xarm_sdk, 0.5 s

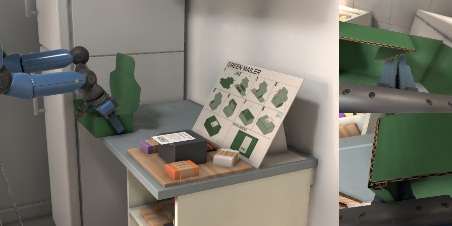R 546 -102 865, 51 -1 -86, -3 100 -3, 14. L 495 100 894, 14 0 -99, -2 100 0, 10. Base. Camera 59 -1571 1350, 41 87 -27, 90 -43 0
right.set_servo_cartesian([546.4, -102.1, 865.2, -178.0, 30.4, -177.4])
right.set_gripper_position(123)
left.set_servo_cartesian([494.6, 99.8, 893.9, 179.9, 8.3, -179.1])
left.set_gripper_position(89)
base.move(0.0, 0.0, 0.0)

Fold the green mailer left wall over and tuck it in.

right.set_servo_cartesian([544.4, -103.9, 855.0, -175.9, 30.9, -176.7])
right.set_gripper_position(61)
left.set_servo_cartesian([479.4, 85.8, 900.5, 180.0, 8.3, -179.0])
left.set_gripper_position(90)
